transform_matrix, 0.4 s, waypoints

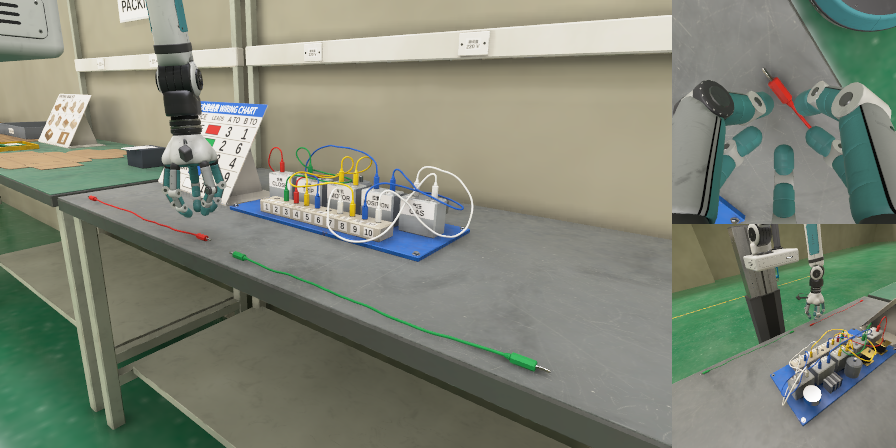R 454 78 68, 0 -9 -100, 4 99 -9, 38, tips 0 -27 146, 26 -8 147, 16 22 147, -16 22 147, -26 -9 147. Camera -80 -672 302, 77 57 -29, 59 -80 2
matrix: -0.999 0.044 0.000 0.454 0.044 0.995 -0.090 0.078 -0.004 -0.090 -0.996 0.068; gripper: 0.038; thumb: 0.000 -0.027 0.146; index: 0.026 -0.008 0.147; middle: 0.016 0.022 0.147; ring: -0.016 0.022 0.147; little: -0.026 -0.009 0.147

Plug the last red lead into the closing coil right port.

matrix: -0.999 0.044 -0.007 0.454 0.044 0.996 -0.080 0.072 0.003 -0.080 -0.997 0.019; index: 0.026 -0.009 0.147; ring: -0.017 0.022 0.147
